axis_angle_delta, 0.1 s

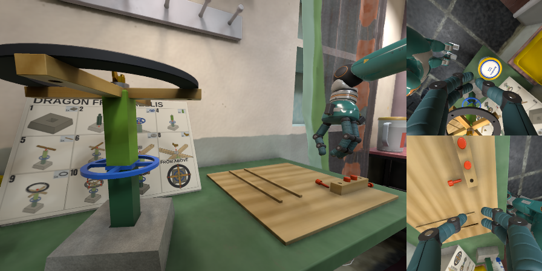R 271 -623 136, 7 31 -95, -87 49 10, 25, tips 0 -22 145, 12 20 147, -12 20 146. L 386 154 373, 0 0 -100, 96 28 0, 3, tips 0 11 145, 12 -9 146, -12 -9 146. Base. Head -40 6. Camera 178 -59 228, 76 -64 -10, -64 -76 0

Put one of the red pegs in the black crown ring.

right position: -2.1 -3.8 -2.6; rotation: 0.38 0.04 -0.92 2.7; thumb: 0.0 0.0 0.0; index: 0.0 0.0 0.0; middle: 0.0 0.0 0.0
left position: 0.0 0.0 0.0; thumb: 0.0 0.0 0.0; index: 0.0 0.1 0.0; middle: 0.0 -0.1 0.0
base: 0.0 0.0 0.0
